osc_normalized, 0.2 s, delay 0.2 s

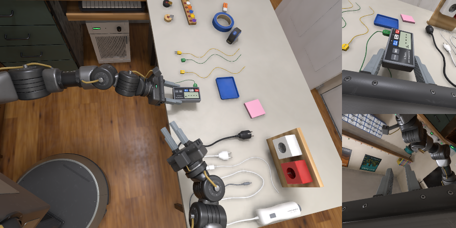R 481 -345 204, 41 91 12, -59 36 -72, 27. L 667 -298 69, 51 -78 -36, -82 -57 5, 62. Camera 294 -357 767, 38 5 -92, 50 -85 16

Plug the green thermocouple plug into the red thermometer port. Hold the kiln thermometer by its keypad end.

[0.000, 0.000, 0.000, 0.000, 0.000, 0.000, 0.51, -0.073, -0.026, -0.097, 0.000, 0.000, 0.000, 0.06]
